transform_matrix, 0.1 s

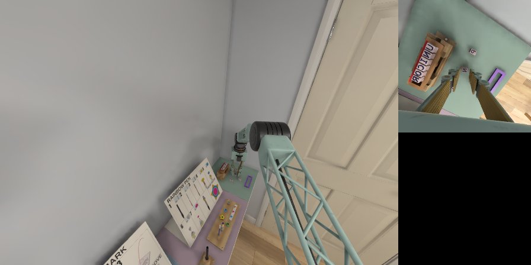R 952 465 40, 0 -1 -100, 38 -92 1, 32. Base. Camera 57 260 863, 75 49 -45, 54 -84 0
matrix: 0.923 0.385 -0.003 0.952 0.385 -0.923 -0.009 0.465 -0.006 0.007 -1.000 0.040; gripper: 0.032
base: 0.000 0.000 0.000

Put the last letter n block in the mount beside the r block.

matrix: 0.923 0.385 0.001 0.952 0.385 -0.923 -0.008 0.466 -0.002 0.007 -1.000 0.034
